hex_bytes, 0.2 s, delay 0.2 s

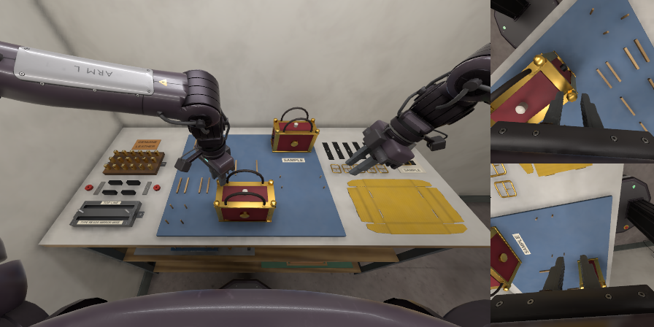R 302 373 300, -34 94 3, -9 0 -100, 24. L -82 435 303, 0 100 0, -70 0 71, 27. Base. Head 0 50. Camera 588, 0 77 64, 100 0 0

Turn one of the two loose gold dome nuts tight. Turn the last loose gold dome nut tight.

800800800800800800C75800800800800800800C18800800800800800
